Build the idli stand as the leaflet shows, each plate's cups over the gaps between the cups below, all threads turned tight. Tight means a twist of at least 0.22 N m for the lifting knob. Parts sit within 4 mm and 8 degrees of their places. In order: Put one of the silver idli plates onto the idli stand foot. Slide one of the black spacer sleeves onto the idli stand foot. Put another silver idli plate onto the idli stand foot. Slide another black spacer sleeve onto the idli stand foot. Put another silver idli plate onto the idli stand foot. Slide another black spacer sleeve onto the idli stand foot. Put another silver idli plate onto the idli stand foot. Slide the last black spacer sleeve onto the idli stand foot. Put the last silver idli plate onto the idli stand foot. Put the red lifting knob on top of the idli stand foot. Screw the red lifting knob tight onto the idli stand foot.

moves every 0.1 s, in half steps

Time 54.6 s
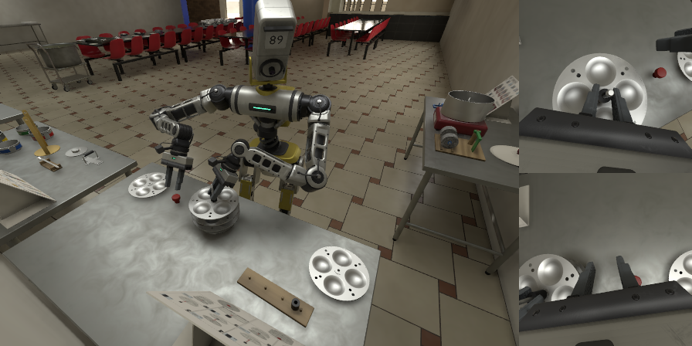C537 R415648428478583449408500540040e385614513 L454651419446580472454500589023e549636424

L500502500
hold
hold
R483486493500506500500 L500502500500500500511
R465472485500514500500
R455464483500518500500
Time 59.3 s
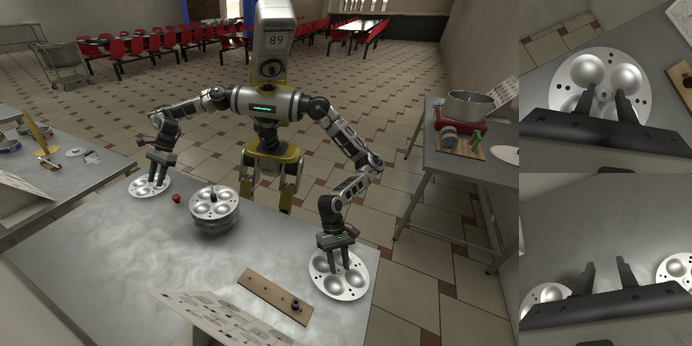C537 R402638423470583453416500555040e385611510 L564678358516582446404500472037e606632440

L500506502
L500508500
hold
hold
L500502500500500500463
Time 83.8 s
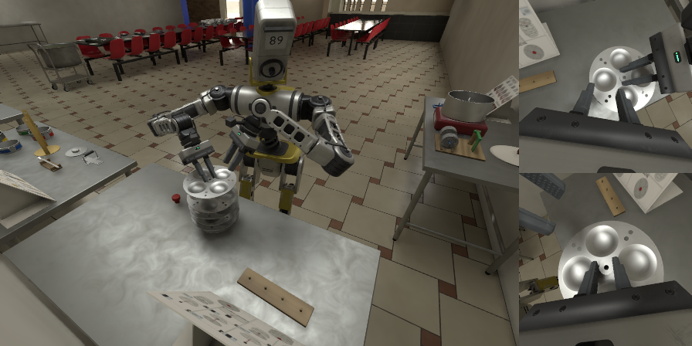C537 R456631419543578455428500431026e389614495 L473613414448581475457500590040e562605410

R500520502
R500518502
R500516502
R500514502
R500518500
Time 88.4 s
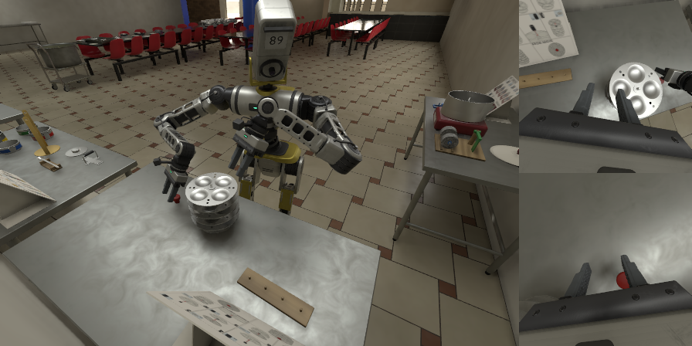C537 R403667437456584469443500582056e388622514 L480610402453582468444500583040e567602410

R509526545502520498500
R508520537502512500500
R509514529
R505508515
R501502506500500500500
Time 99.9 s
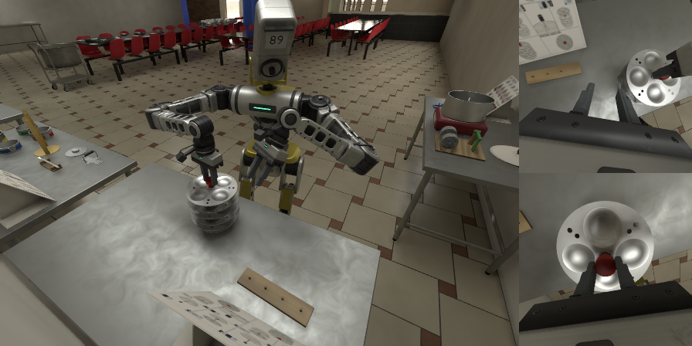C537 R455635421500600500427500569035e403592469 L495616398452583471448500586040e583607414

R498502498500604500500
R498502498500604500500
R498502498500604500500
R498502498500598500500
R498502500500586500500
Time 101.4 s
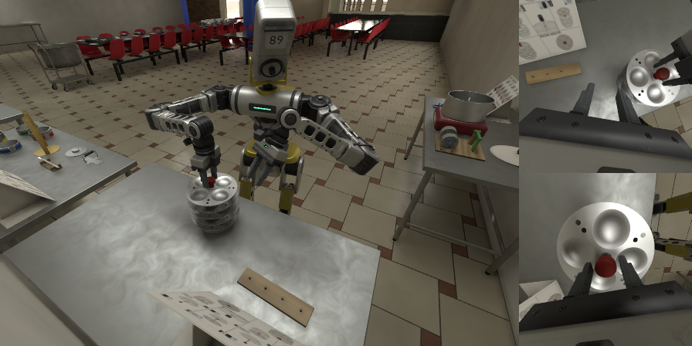C537 R455635421500600500537500593048e403593469 L495615398452583471448500586040e583607414

R500500500500432500500
R500500500500408500500
R500500500500398500500
R500500500500394500500
R500500500500394500500
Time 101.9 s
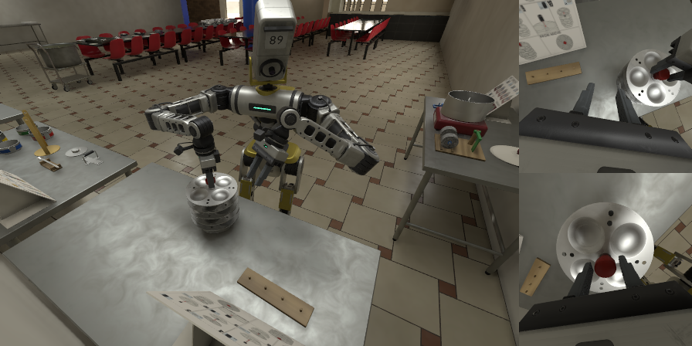C537 R455635421500600500459500591048e403593469 L495615398452583471448500586040e583607414

R500500500500394500500
R500500500500392500500
R500500500498392500500
R500500500498394500500e498490500
R500500500500394500500
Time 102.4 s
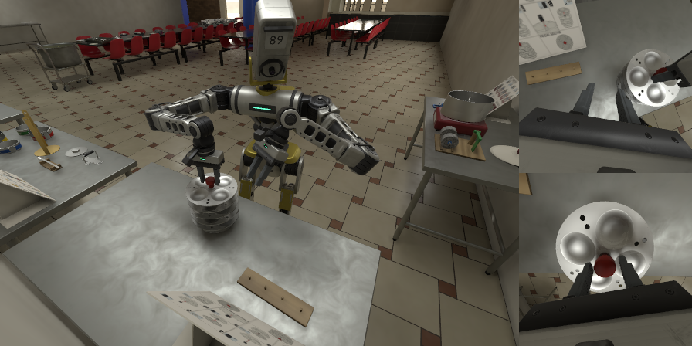C537 R455636421500600500401500516048e402593469 L495616398452583471448500586040e583607414

R500498500500392500500
R500500500500392500500
R500500500500394500500
R500500498500394500500
R500500498500392500500
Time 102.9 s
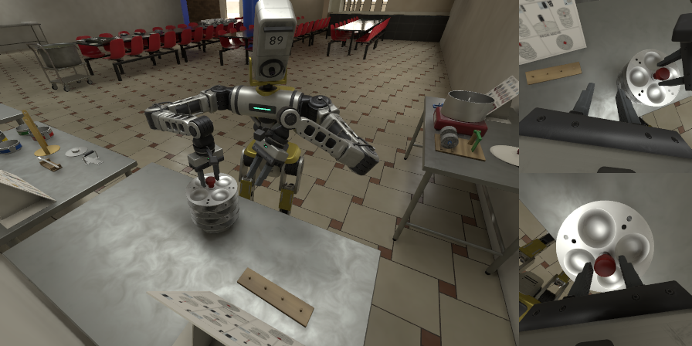C537 R455635421500600500432500426048e403592469 L495615398452583471448500586040e583607414

R500500500500392500500
R500500502500394500500
R500500500500394500500
R500500500500392500500
R500500500500392500500
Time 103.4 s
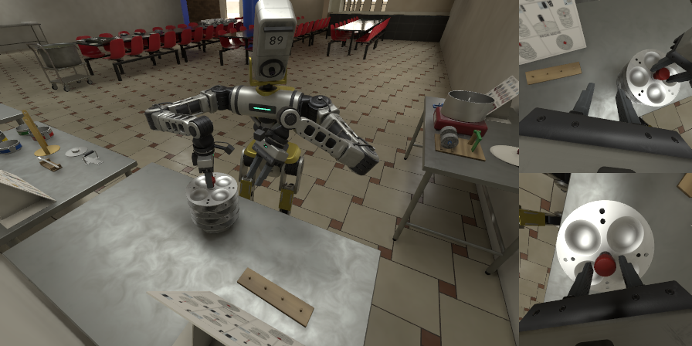C537 R455635421500600500524500403048e403593469 L495615398452583471448500586040e583607414

R500500500500392500500
R500500500500394500500
R500500500500394500500
R500500500500392500500
R500500500500392500500
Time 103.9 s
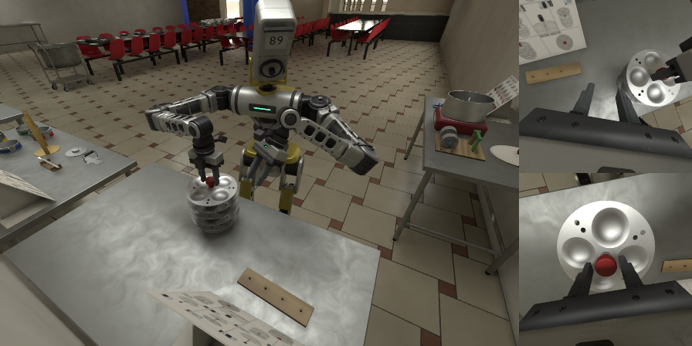C537 R455635421500600500591500458048e403593469 L495616398452583471448500586040e583607414

R500500500500394500500
R500500500500396500500
R500500500500406500500
R500500500500422500500
R500500500498454500500
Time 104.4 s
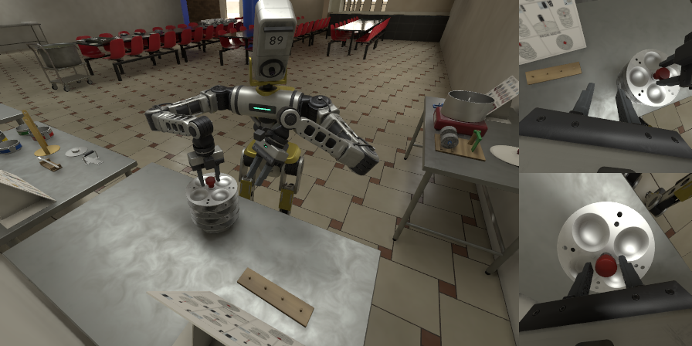C537 R455635421500600500589500546048e403594469 L495616398452583471448500586040e583607414

hold
hold
hold
R500500500500500500460
R500500500500500500460
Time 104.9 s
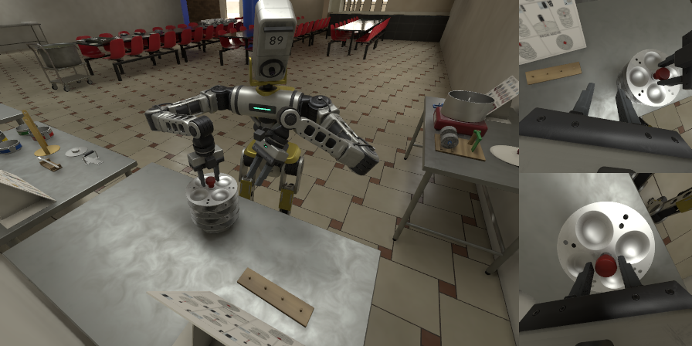C537 R455635421500600500581500558035e403594469 L495616398452583471448500586040e583607414

R500500500500500500465
hold
R500500500500520500500
R500500500502554500500
R498500500502582500500e500494500
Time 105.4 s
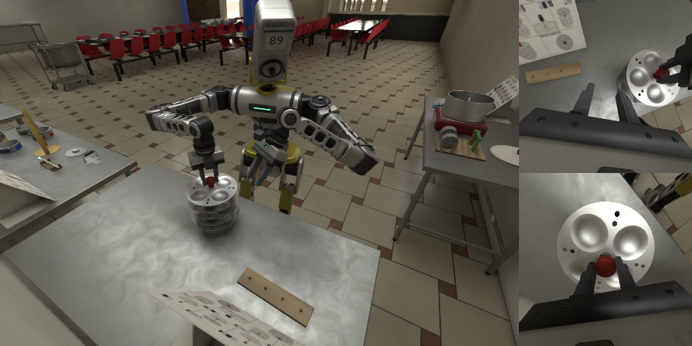C537 R455635421500600500594500535035e403594469 L495615398452583471448500586040e583607414

R498500500500596500500
R498500500500604500500
R498500498500608500500
R498500498500608500500
R498500498500606500500
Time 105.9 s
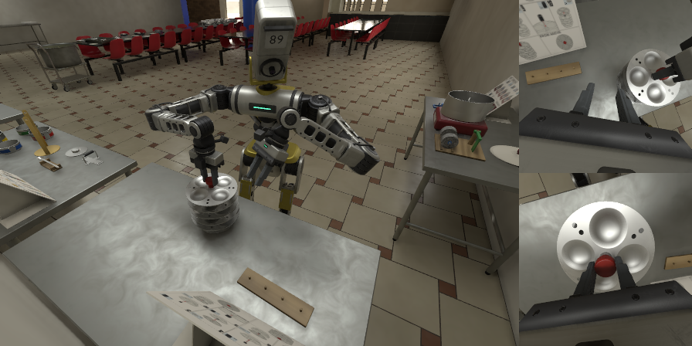C537 R455635421500600500588500452035e403593469 L495616398452583471448500586040e583607414

R498500498500606500500
R498500500500608500500
R498500500500608500500
R498500500500608500500
R498500500500608500500e496492503
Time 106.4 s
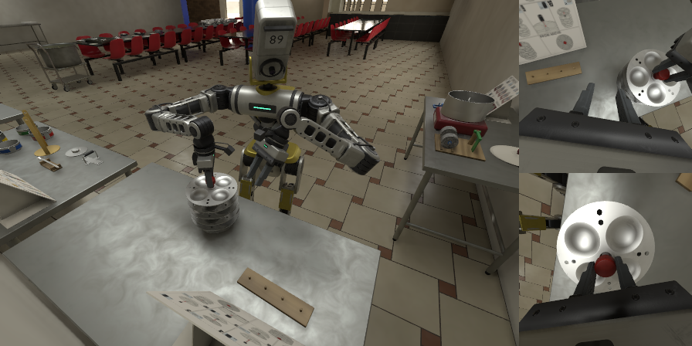C537 R455636421500600500499500400035e403594469 L495616398452583471448500586040e583607414

R498500500500606500500
R498500500500606500500
R498500500500608500500
R498500500500608500500
R498500500500608500500
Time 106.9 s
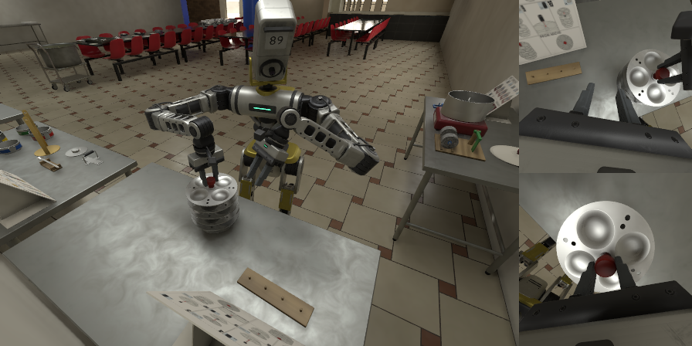C537 R455636421500600500422500438035e403593469 L495615397452583471448500586040e583607414

R498500500500608500500
R498500500500606500500
R498500500500606500500
R498500500500608500500
R498500500500608500500
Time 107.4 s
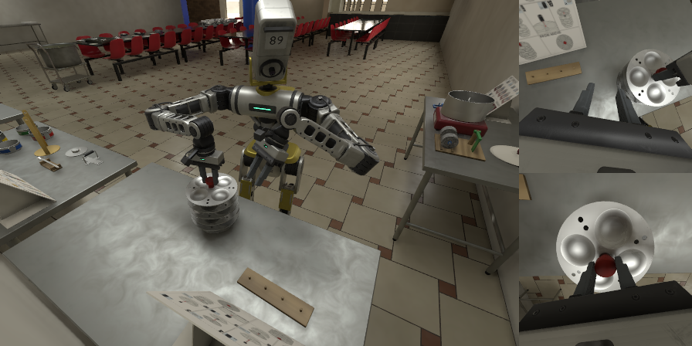C537 R455636421500600500408500540035e403593469 L495616398452583471448500586040e583607414

R498500500500606500500
R498500500500606500500
R500500500500608500500
R500500500500608500500
R500500500500608500500
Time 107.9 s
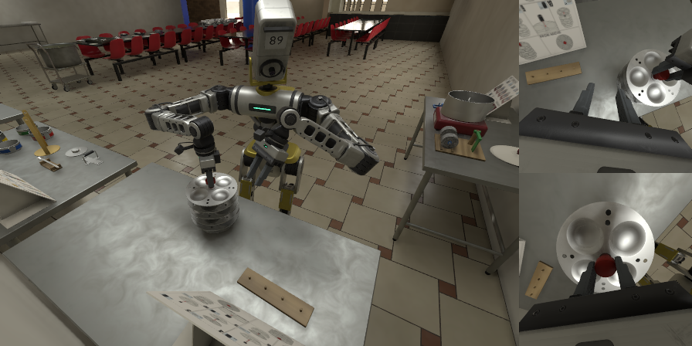C537 R455636421500600500473500596035e403593469 L495616398452583471448500586040e583607414

R500500500500600500500
R500500500500588500500
R500500500500562500500
R500500500500528500500
hold
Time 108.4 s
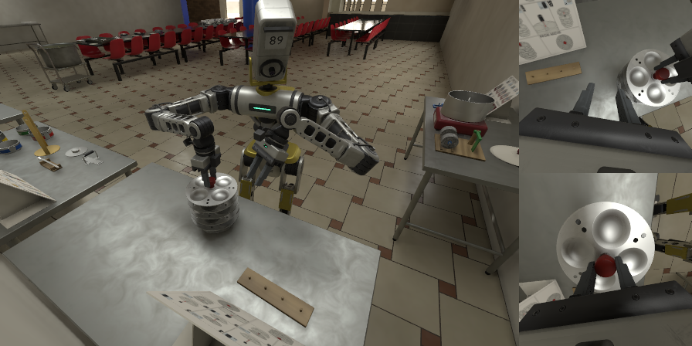C537 R455636421500600500537500593035e403593469 L495616398452583471448500586040e583607414

hold
R500500500500500500513
hold
hold
hold
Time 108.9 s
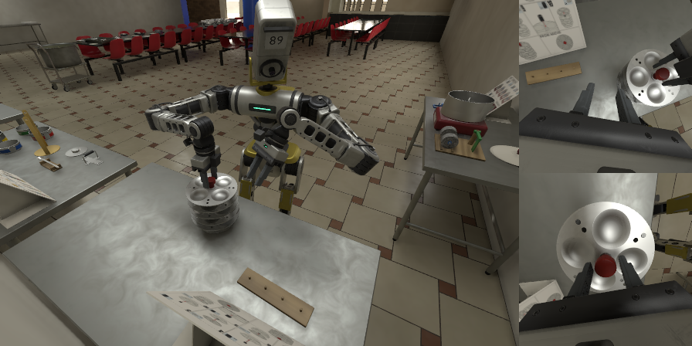C537 R455636421500600500538500593048e403593469 L495616398452583471448500586040e583607414

R500500500500494500500
R500500500500466500500
R500500500500432500500
R500502500500410500500
R500500500500398500500e496492503
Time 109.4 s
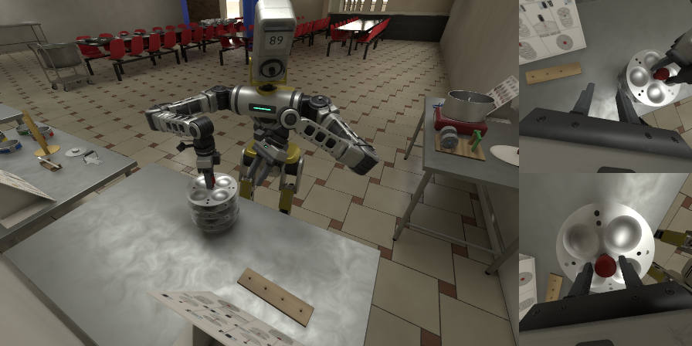C537 R455636421500600500486500599048e403593469 L495616398452583471448500586040e583607414

R500500500500394500500
R500500500500394500500
R500500500500394500500
R500500498500392500500
R500500500500392500500
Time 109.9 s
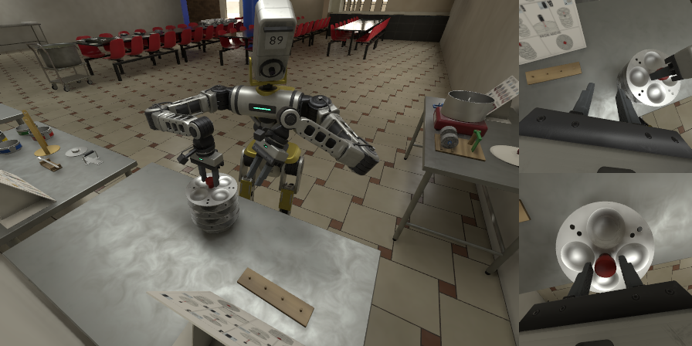C537 R455636421500600500410500543048e403593469 L495616398452583471448500586040e583607414

R500500500500394500500
R500500500500394500500
R500500500500394500500
R500500500500394500500
R500500500500392500500
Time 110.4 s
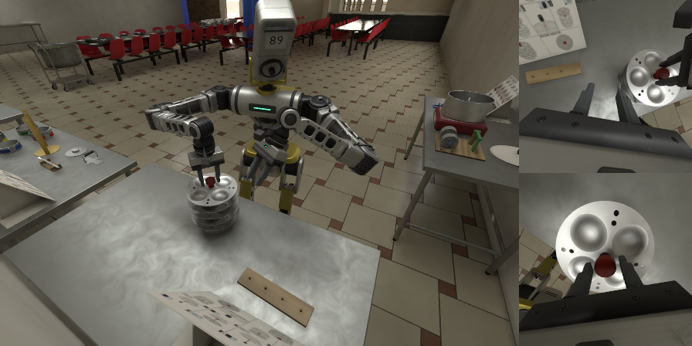C537 R455636421500600500414500449048e403593469 L495616398452583471448500586040e583607414

R500500500500392500500
R500500500500394500500
R500500500500394500500
R500500500500394500500
R500500500500392500500
